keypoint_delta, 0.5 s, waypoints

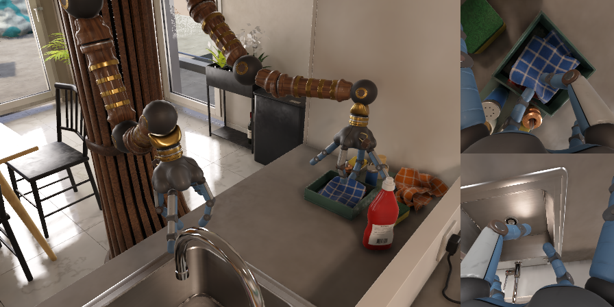R -120 638 803, 20 96 -18, 97 -22 -12, 41, tips 0 -30 179, 146 0 158, 0 30 179, -146 0 158. L 373 707 1105, -12 96 -24, -72 -25 -65, 24, tips 0 22 179, 146 0 158, 0 -22 179, -143 0 160. Base. Camera 1686, -1 48 88, 100 3 0

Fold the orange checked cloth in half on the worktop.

R500500500496501501504499499t500499500i501500499m499500500r500500499 L500494500t500500500i500500500m500499500r497500497 B500500500
